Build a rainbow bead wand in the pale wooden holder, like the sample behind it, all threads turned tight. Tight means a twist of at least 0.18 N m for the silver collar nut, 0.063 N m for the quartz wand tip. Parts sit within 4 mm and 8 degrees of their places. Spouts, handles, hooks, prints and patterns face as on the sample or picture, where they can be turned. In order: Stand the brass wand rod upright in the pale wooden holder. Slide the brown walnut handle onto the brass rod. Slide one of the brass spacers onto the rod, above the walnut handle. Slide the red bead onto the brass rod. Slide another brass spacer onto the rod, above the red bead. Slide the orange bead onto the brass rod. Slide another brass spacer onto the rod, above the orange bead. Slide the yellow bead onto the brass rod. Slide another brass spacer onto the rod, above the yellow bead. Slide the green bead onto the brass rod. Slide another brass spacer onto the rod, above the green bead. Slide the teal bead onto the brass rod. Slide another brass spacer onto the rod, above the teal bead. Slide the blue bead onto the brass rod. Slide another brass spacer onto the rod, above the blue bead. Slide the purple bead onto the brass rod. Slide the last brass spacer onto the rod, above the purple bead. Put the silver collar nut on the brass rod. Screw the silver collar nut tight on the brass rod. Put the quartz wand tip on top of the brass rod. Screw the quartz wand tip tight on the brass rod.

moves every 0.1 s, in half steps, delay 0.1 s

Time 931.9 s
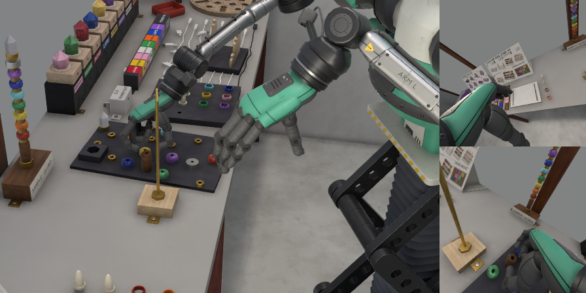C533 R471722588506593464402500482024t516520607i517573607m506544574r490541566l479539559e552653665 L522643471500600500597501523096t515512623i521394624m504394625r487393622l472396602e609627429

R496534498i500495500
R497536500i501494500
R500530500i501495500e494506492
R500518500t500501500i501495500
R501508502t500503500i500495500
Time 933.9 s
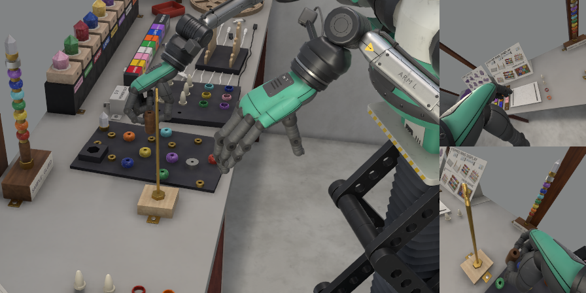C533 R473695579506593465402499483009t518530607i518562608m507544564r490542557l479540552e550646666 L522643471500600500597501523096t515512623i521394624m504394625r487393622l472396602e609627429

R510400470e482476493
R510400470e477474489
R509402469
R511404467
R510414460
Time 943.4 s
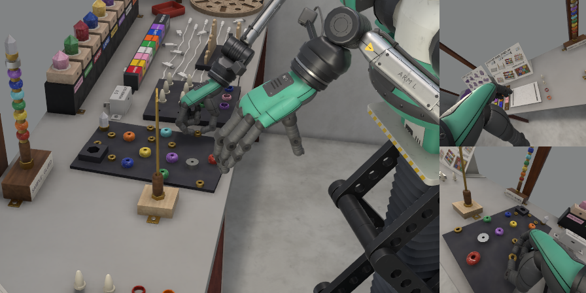C533 R497724614505594467401499483005t518532606i518560608m506544567r490540559l479540554e572631680 L522642471500600500597501523096t515512623i521394624m504394625r487393622l472396602e609627429

R472414438
R470416435m500500497l500501498
R470416435m500501498r499501499
R470414435
R470414435
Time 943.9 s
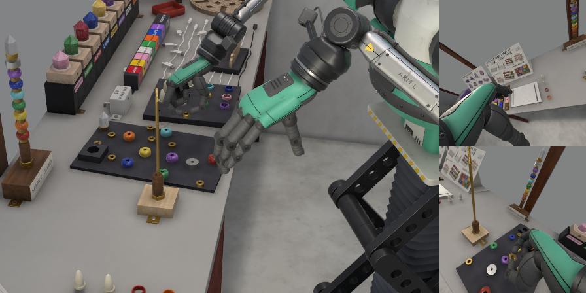C533 R490703598506594467402500483005t518532606i518560608m506545563r490541557l478541551e568634678 L522643471500600500597501523096t515512623i521394624m504394625r487393622l472396602e609627429

R470416435r500502499e456522480
R470416435
R467416435
R470416435
R470414435t500504498i501494497
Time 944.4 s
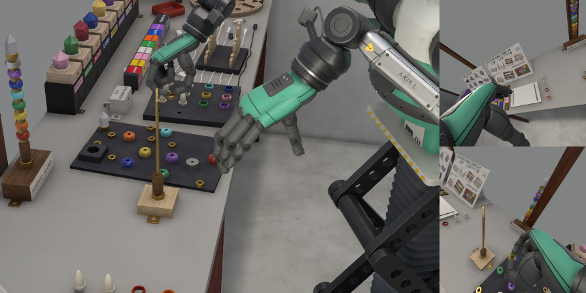C533 R482681581506594467402500482005t518532606i518560608m506545563r490543556l478541551e555640671 L522642471500600500597501523096t515512623i521394624m504394625r487393622l472396602e609627429

R472416434t500502499i501496498m500500501r500500501
R478426432m500500502r500499502l500500501
R485440432r500499502l500499502
R493462443m500500502r500499502
R499482458e472498468
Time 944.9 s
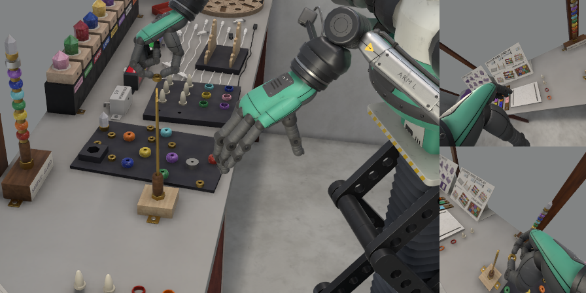C533 R478664564506594467402500482005t518532607i519560608m506545565r490542558l478541553e539642657 L522643471500600500597501523096t515512623i521394624m504394625r487393622l472396602e609627429

R502494479e488494487
R501496492
hold
hold
hold
hold
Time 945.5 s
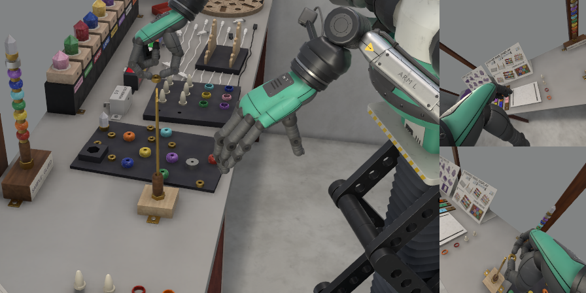C533 R478663561506594467402500482005t518532607i519560608m506545566r490542559l478540553e537642655 L522643471500600500597500523096t515512623i521394624m504394625r487393622l472396602e609627429

hold
R501500494494500499500
R501500487492500499500
R501502484489500498500
R501504487489500498500
R500508493493500500500
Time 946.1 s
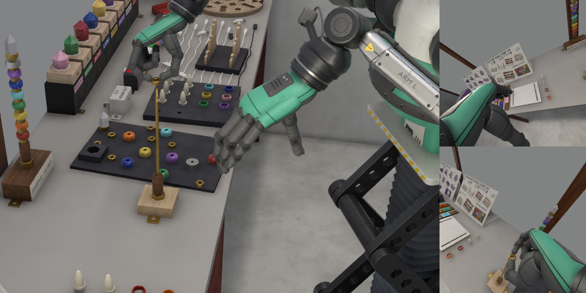C533 R478663559507592461402500482005t518532607i519560608m506545566r490542559l478540553e538642655 L522643471500600500597501523096t515512623i521394624m504394625r487393622l472396602e609627429

R500510497496500501500
R500514500
R500518500
R500526500503500500500
R502538499507500500500
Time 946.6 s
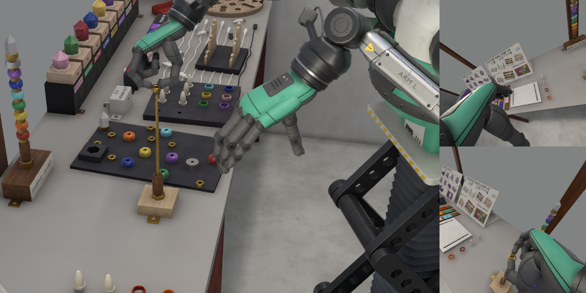C533 R478668558507591459402499482005t518532607i519560608m506545566r490542559l478540553e539645656 L522643471500600500597501523096t515512623i521394624m504394625r487393622l472396602e609627429

R502564499513500501500
R500588500513500501500
R500602500508500501500
R500606500
R500608500e512530499
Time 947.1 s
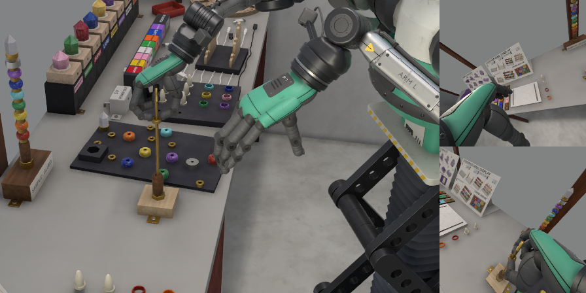C533 R478690558506594466402500482005t518532607i519560608m506545566r490542559l478540553e540652654 L522643471500600500597501523096t515512623i521394624m504394625r487393622l472396602e609627429

R500606500e509528496
R502600499
R502592499
R501568502m500499501l501500501
R501540502
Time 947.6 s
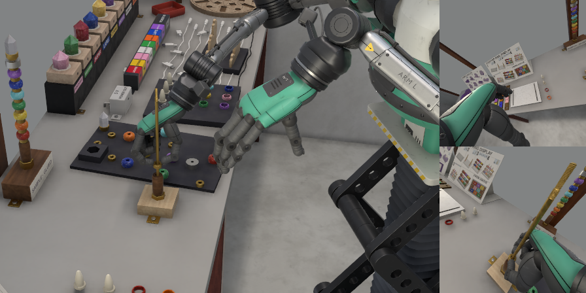C533 R478713558506594466402500482005t518532607i519560608m506545566r490542559l478540553e542658653 L522643471500600500597501523096t515512623i521394624m504394625r487393622l472396602e609627429

R500516500
R500506500
hold
hold
hold
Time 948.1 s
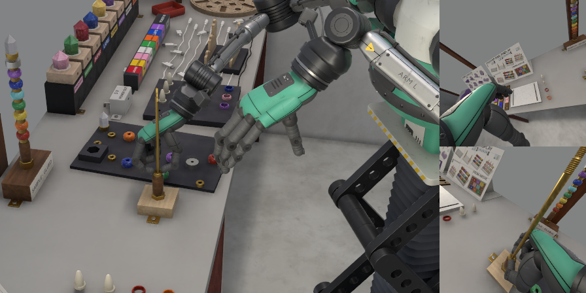C533 R478717558506594466402500482005t518532607i519560608m506544567r490542559l479540554e543660652 L522643471500600500597501523096t515512623i521394624m504394625r487393622l472396602e609627429

R500500500
R500498500t500501499i500498499
R500498503t500499500i500501500
R497496510
R497496522t500498500i500502500
R500498537500502500500t499494501i499506500m500500503r500500502l500500502
R518508559500508500500t498490500i498511499m500500505r500500503
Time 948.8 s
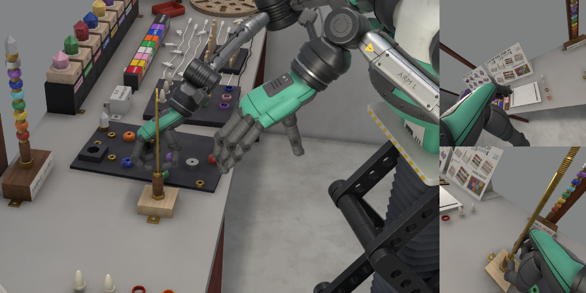C533 R478716560506594466402500482006t518531607i519561608m506544567r490542559l479540554e543659653 L522643471500600500597501523096t515512623i521394624m504394625r487393622l472396602e609627429

R540516575500514500500t498490501i498511500m500500505r500501503
R563524580500522500500t499494500m500500504r500500502l500500502
R578528577500526500500t500498499r500500502
R583532573499528498500i500501500l500500502
R582532571499526498500m500500501r500500502
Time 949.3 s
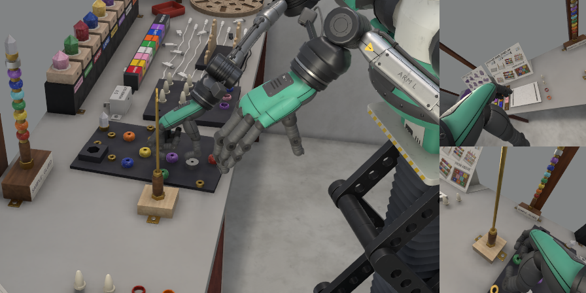C533 R489721578501594466400500497024t516520607i516573608m506543573r490542563l478540557e556654667 L522643471500600500597500523096t515512623i521394624m504394625r487393622l472396602e609627429

R581534570500524500500r500499501
R574534564500522500500r500499501
R555530549r500499501l501499501
R535522531500506497500
R518512514r500499501
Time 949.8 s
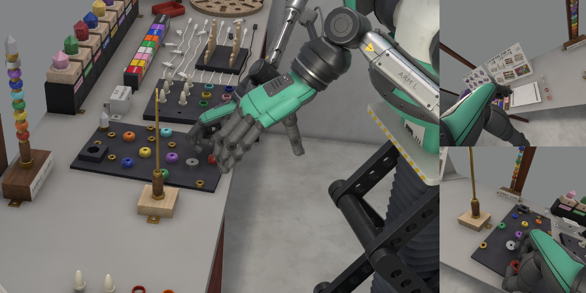C533 R507729595494594466401499517024t517520606i516574608m506543574r490541565l478540559e568645676 L522642471500600500597501523096t515512623i521394624m504394625r487393622l472396602e609627429

R506504505
hold
R500500500
hold
R500500500
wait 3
R496512501t500502500i500497499
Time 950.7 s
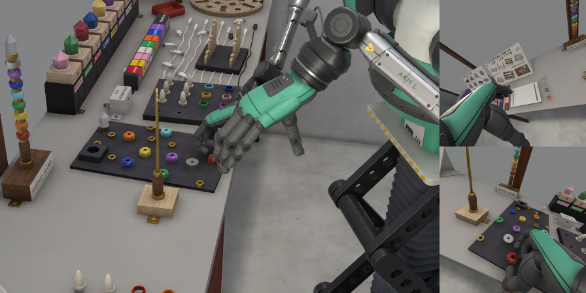C533 R510730597494594466402500517024t517520606i516574608m506543574r490540566l479539559e569644677 L522643471500600500597501523096t515512623i521394624m504394625r487393622l472396602e609627429

R492524503t500504500i500495499
R492526503
R496520501t500504500i500495500
R498512501i500496500
Ri501496500
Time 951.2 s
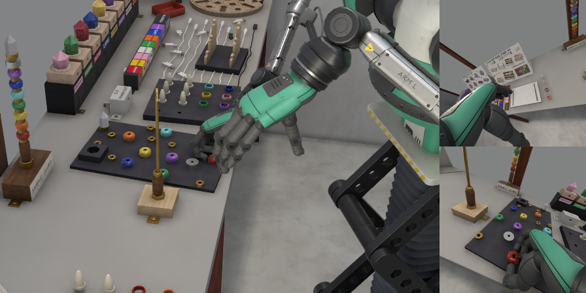C533 R508735598495594466402501517016t517525606i517568607m506543574r490540566l479539559e568647676 L522643471500600500597501523096t515512623i521394624m504394625r487393622l472396602e609627429

Rt501502500i501496500
Rt501503500i501496500
Rt500500499i500499500
Rt500502499i500498499m500500499r500500499l500500499
Rt500505498i500496497m500500497r500500497l500500497
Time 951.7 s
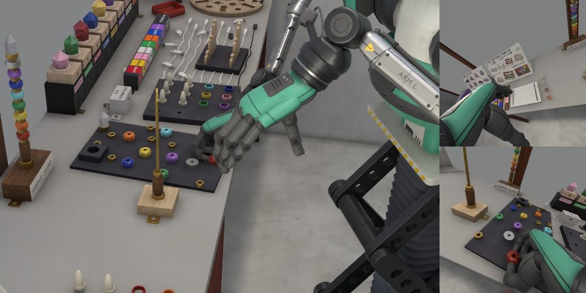C533 R508736598494594466402500517013t517526606i518565608m506543574r490540566l479539559e568647676 L522643471500600500597501523096t515512623i521394624m504394625r487393622l472396602e609627429

R500496500i500495498
R500482500t500506499i501493498m500500497r500500497l501500497
R498464497501498502500m500500497r500500497
R486436488501494502500m500500497r500500497l501501498
R473416477500490500500m500500497r500500497l500501498
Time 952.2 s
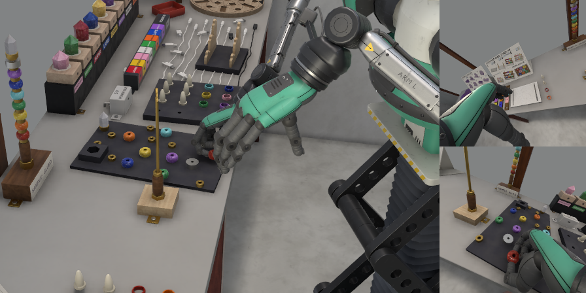C533 R507729597494594467401500516011t517528607i518564608m506544569r490540561l479540555e568644677 L522643471500600500597501523096t515512623i521394624m504394625r487393622l472396602e609627429

R461406467499486498500
R454404461500484500500i501493497m500500497r500501497l500500498
R452402458500484500500e477494492
R452404458500486500500m500500497l500501498e469498488
R451404457498486501500t501505497m500501498r499501499
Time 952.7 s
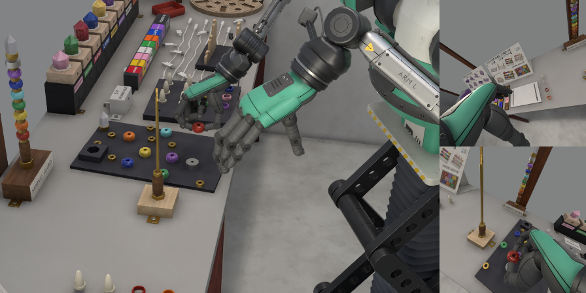C533 R497707588499594466400500504011t517528607i518564608m506544565r491541557l479540552e565641676 L522642471500600500597501523096t515512623i521394624m504394625r487393622l472396602e609627429

R451404457498486501500
R452404458500486500500
R452404458500486500500m500501499r500501499
R452404458500486500500
R454406457500486500500
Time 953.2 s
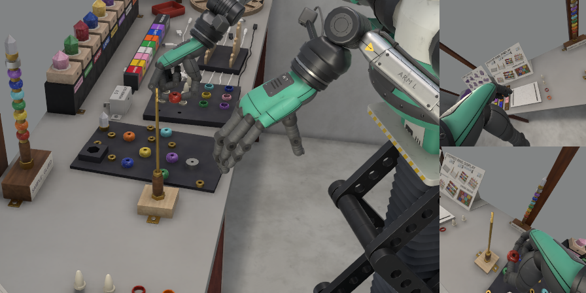C533 R485682577503594466400500491011t517529606i518564608m506545563r490542556l478541551e554643670 L522642471500600500597501523096t515512623i521394624m504394625r487393622l472396602e609627429

R459414451500486500500
R467426445498490501500
R482452449498494501500
R495474459
R501490477
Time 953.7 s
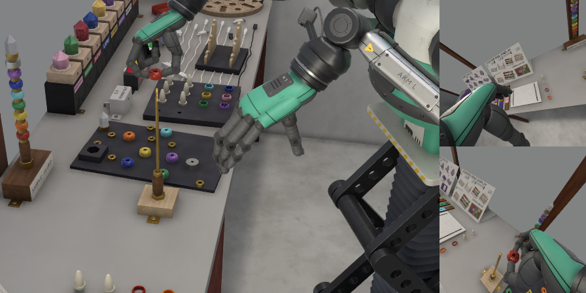C533 R477664563506594466402500482011t517529606i518564608m506545563r490542556l478541551e539645655 L522643471500600500597501523096t515512623i521394624m504394625r487393622l472396602e609627429

R501496492
hold
hold
hold
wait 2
R503500490
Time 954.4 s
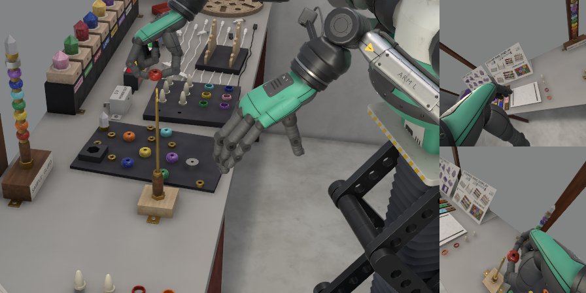C533 R478663562506594466402499482011t517529606i518564608m506545563r490542556l478541551e538645655 L522643471500600500597501523096t515512623i521394624m504394625r487393622l472396602e609627429

R504500482t499504498r500501500
R505502479e491498487
R503506483e493496490
R503508490500500500500
R502512496
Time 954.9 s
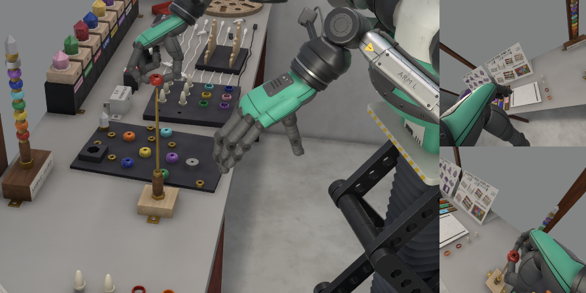C533 R478664558506594466402500482011t517529606i518564608m506545563r490543556l478541551e537645652 L522643471500600500597501523096t515512623i521394624m504394625r487393622l472396602e609627429

R500512500
R500516500
R501524502
R500538500
R500562500
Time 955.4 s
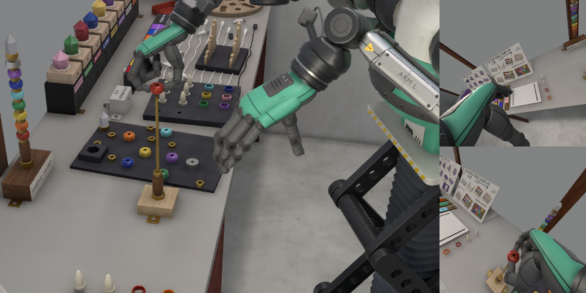C533 R479669558506594466402500482011t517529606i518564608m506545563r490543556l478541551e537647653 L522643471500600500597501523096t515512623i521394624m504394625r487393622l472396602e609627429

R500586500
R501600502
R500602500
R502602499
R502602499e512530496
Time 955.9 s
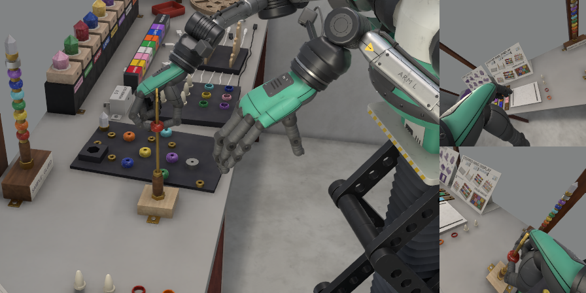C533 R479692558506594466402500482011t517529606i518564608m506545563r490543556l478541551e541654654 L522643471500600500597501523096t515512623i521394624m504394625r487393622l472396602e609627429

R501598502e509524496
R498586501
R500562500
R502538499
R501518502
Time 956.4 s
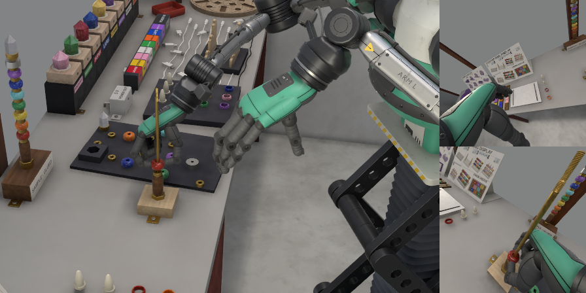C533 R479714558506594466402500482011t517529606i518564608m506545563r490543556l478541551e544661652 L522643471500600500597501523096t515512623i521394624m504394625r487393622l472396602e609627429

hold
hold
R500498500
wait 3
R499498498
Rt500504499i502492496
hold
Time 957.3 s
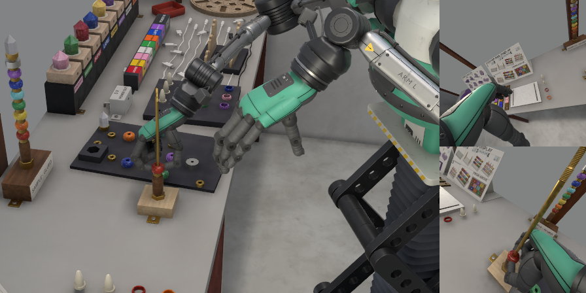C533 R479715558506594466402500482011t517529606i518564608m506545563r490543556l478541551e544662652 L522643471500600500597501523096t515512623i521394624m504394625r487393622l472396602e609627429

hold
R500498500t500502499i500496498
Rt500500499i499500500
R498496504t500499499i499501500
R498496511t500498500i500501500
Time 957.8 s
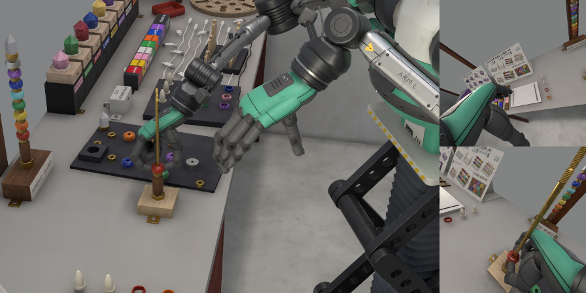C533 R479715558506594466402500482012t516528607i518565608m506545563r490543556l478541551e544662652 L522643471500600500597501523096t515512623i521394624m504394625r487393622l472396602e609627429

R497496522t500498500i500502500
R494500536t500497500i500503500
R493504562t500496500i500505500m500499504r500499502l500500502
R491510586i499504500m500498507r500498506l500499503
R490516601m500498507r500499505l501497504
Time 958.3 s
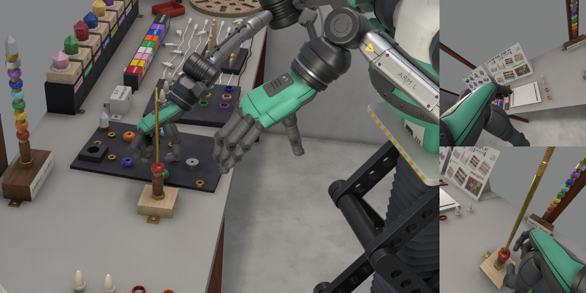C533 R477715565506594466402500482018t516524607i517569608m506545564r490543557l478541552e546659657 L522643471500600500597501523096t515512623i521394624m504394625r487393622l472396602e609627429

R491520606m500500506r500499503l501498505
R492524608502500499500m500500504r500500502l500500503
R489524607m500500503r500500502l500500503
R489524607r500500502
R490522609r500500502l500500502
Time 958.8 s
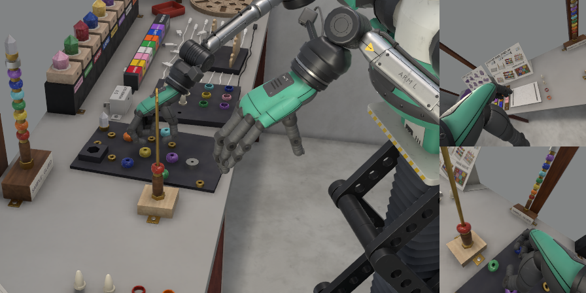C533 R474720592506594467402500482020t516522607i517571608m506543573r490541563l479539558e555651668 L522643471500600500597501523096t515512623i521394624m504394625r487393622l472396602e609627429

R490524609r500500502
R492524608
R491526603r500499501
R491526596m500500501
R493524572
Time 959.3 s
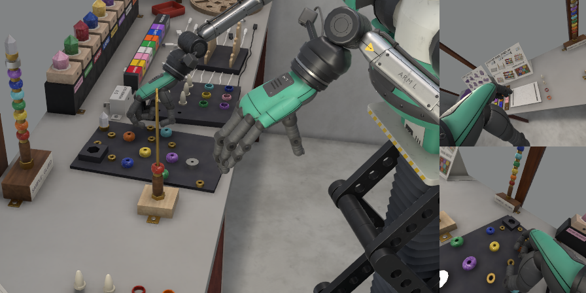C533 R471726620506594466402500483020t516522607i517571608m506543574r490541566l478539559e561645673 L522643471500600500597501523096t515512623i521394624m504394625r487393622l472396602e609627429

R496518545
R500510520
R500504507
hold
hold
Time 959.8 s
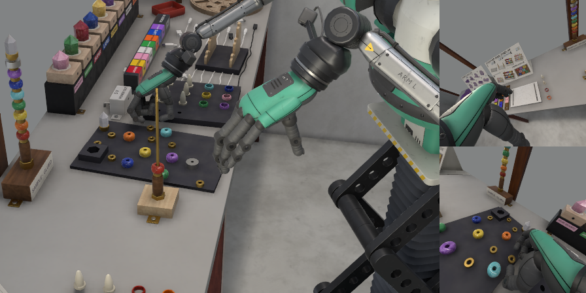C533 R470730631506594466402500482020t516522607i517571608m506543575r490540566l478539559e562646673 L522643471500600500597501523096t515512623i521394624m504394625r487393622l472396602e609627429

hold
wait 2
R497510500t501505500i501495500
R494522499e489510491
R496524498i501495500
R496516498t500502500i500495500
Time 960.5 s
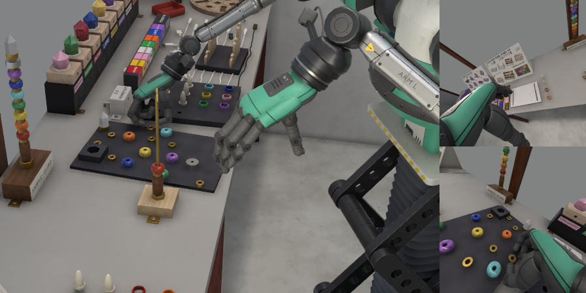C533 R469734631506594466402500482013t517527607i518566608m506543575r490540566l478539559e560648672 L522642471500600500597501523096t515512623i521394624m504394625r487393622l472396602e609627429

R500510500i500495500
Rt500502500i500495500
Rt501503500i501494500
Rt501504500i501494500
Rt500504500i501494500
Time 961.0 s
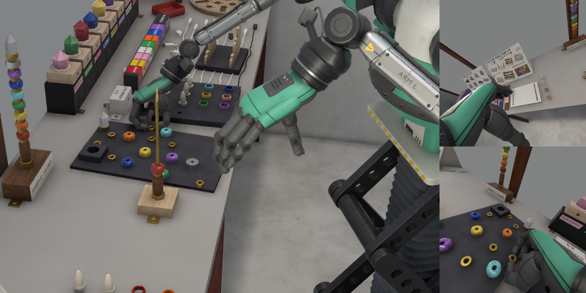C533 R469735631506594466402500482007t518530607i518559608m506543575r490540566l478539559e560649671 L522643471500600500597501523096t515512623i521394624m504394625r487393622l472396602e609627429

Rt500500499i500498499
Rt500503498i501496497m500500498r500500499l501500499
Rt500504497i501496496m500500497r500500497l501500497
Rt500505498i501494497m500500497
R499498498t500505497i501493496m500500497r500500497l500500497
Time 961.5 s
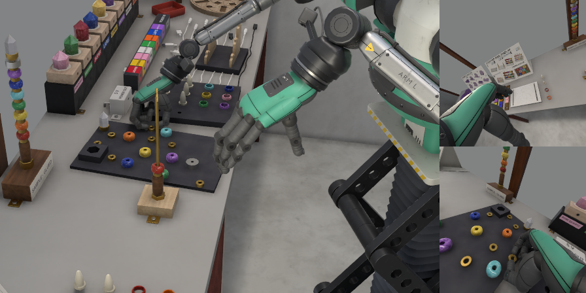C533 R469735631506594466402500482005t518531607i519559609m506543572r490540564l479539558e560649672 L522643471500600500597501523096t515512623i521394624m504394625r487393622l472396602e609627429

R499486498i501492496m500500497r500500497l500500498
R500468497t499506497i501491496m500500497r500500497l500501498
R503444483m500500497r500500497l501501498
R504428465
R506422444i502491495m500500497r500501497l500501498
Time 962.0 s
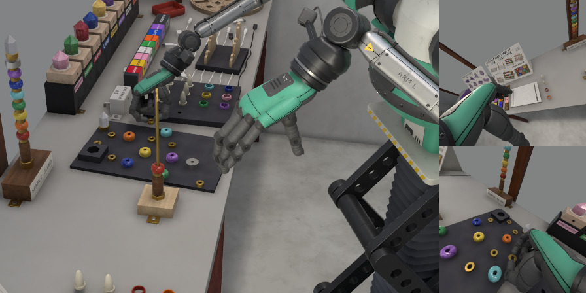C533 R469727628506594466402500482005t518531607i518559609m507543568r490540559l479540554e561645673 L522643471500600500597501523096t515512623i521394624m504394625r487393622l472396602e609627429

R508422432
R508424427m500500497l500501498
R507424425m500501498r499501499l500501498
R507424425
R507424425
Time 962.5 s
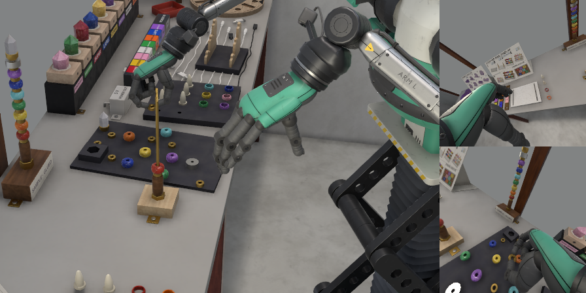C533 R471705609506594467402500483005t518531607i518559609m507544564r490541557l478542551e561639675 L522643471500600500597501523096t515512623i521394624m504394625r487393622l472396602e609627429

R509424424m500501499r500502499
R507424425
R507424425
R507426425
R507424425
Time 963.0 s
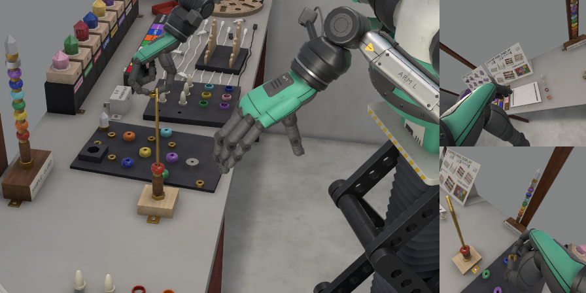C533 R474688592506594467402500483006t518531607i518559609m507545563r490543556l478542551e557640672 L522643471500600500597501523096t515512623i521394624m504394625r487393622l472396602e609627429

R507424425e457502472
R507424425
R509428424
R510438426
R510450429
